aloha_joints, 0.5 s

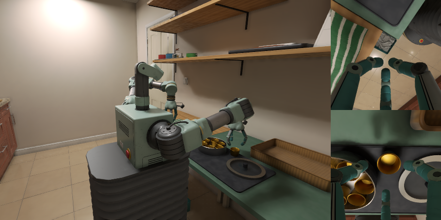R joints 105 6 -115 56 -93 96 -46, 621 -57 94, 0 0 -100, -49 -87 0, 74, tips 0 -45 147, 39 22 146, -39 23 146. L joints 140 58 -126 126 -96 100 -92, 364 295 180, 0 0 -100, -49 -87 0, 12, tips 0 14 147, 12 -7 147, -12 -7 147. Torso joints 261. Base. Camera -269 -699 546, 49 84 -24, 86 -51 1
[2.447, 1.020, -2.199, 2.200, -1.681, 1.750, -1.607, 0.09, 0.000, 0.014, 0.147, 0.012, -0.007, 0.147, -0.012, -0.007, 0.147, 1.832, 0.109, -2.011, 0.969, -1.627, 1.668, -0.794, 0.52, 0.000, -0.045, 0.147, 0.039, 0.022, 0.146, -0.039, 0.023, 0.146, 0.261, 0.000, 0.000, 0.000]

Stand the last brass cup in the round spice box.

[2.447, 1.021, -2.199, 2.201, -1.681, 1.751, -1.607, 0.08, 0.000, 0.014, 0.147, 0.012, -0.007, 0.147, -0.012, -0.007, 0.147, 1.798, 0.123, -2.017, 0.967, -1.636, 1.636, -0.776, 0.52, 0.000, -0.045, 0.147, 0.039, 0.023, 0.146, -0.039, 0.023, 0.146, 0.261, 0.000, 0.000, 0.000]
